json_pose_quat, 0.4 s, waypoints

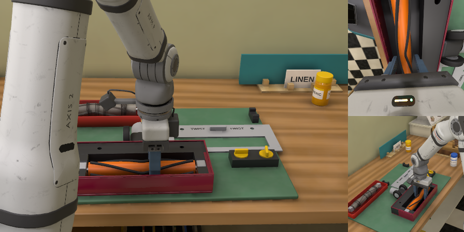R 457 -22 42, 1 0 -100, 93 37 0, 46. Base. Camera -309 -279 587, 85 24 -47, 29 -96 3
{"arm": {"position": [0.457, -0.022, 0.042], "rotation": [0.004, 0.561, 0.828, 0.000], "gripper": 0.046}, "base": [0.000, 0.000, 0.000]}

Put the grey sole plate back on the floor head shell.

{"arm": {"position": [0.459, -0.023, 0.065]}}
